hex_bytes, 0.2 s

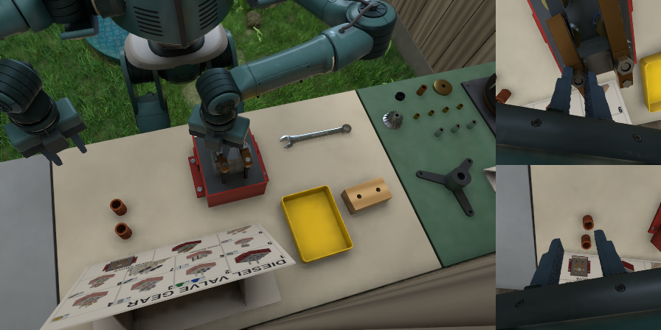R -319 642 323, -1 100 0, 82 1 58, 40. L -24 693 365, 0 100 0, 96 0 -29, 16. Base. Camera 881, 5 90 43, 100 -5 0

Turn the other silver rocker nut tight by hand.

800800800800800800A387F97FB8007F57EE810ED7800800800
